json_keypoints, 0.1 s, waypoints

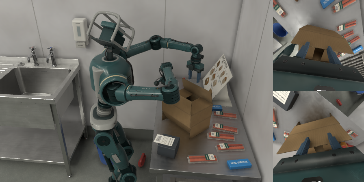R 400 -54 286, 22 13 -97, -51 86 0, 60. L 575 51 324, -1 -4 -100, 52 -85 3, 60. Base. Camera 51 -1460 1174, 8 85 -52, 99 -10 -2
{"right": {"points": [374.2, -69.6, 402.2, 420.7, -88.7, 286.1, 379.8, -19.6, 286.1]}, "left": {"points": [576.0, 55.5, 443.6, 596.1, 16.5, 325.0, 554.2, 84.5, 322.4]}, "base": [0.0, 0.0, 0.000]}

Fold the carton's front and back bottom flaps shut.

{"right": {"points": [372.6, -69.4, 401.3, 420.8, -88.1, 285.8, 380.0, -18.9, 285.5]}, "left": {"points": [591.1, 70.1, 456.1, 616.7, 29.3, 339.2, 575.6, 97.7, 333.7]}, "base": [0.4, -0.4, 0.000]}
